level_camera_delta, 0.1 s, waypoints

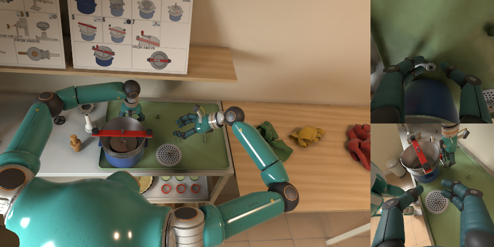R 78 820 595, -77 62 16, 28 11 95, 35, tips 0 -26 145, 12 26 146, -12 26 147. L -129 988 737, -4 100 6, 100 4 -3, 31, tips 0 25 146, 12 -24 147, -12 -24 147. Base. Camera 1033, 10 79 60, 99 -13 0

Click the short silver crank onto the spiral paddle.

R509500500512492506501t500500500i500500500m500501500 L496501488494496497501t500500500i500500500m500500500 B500500500
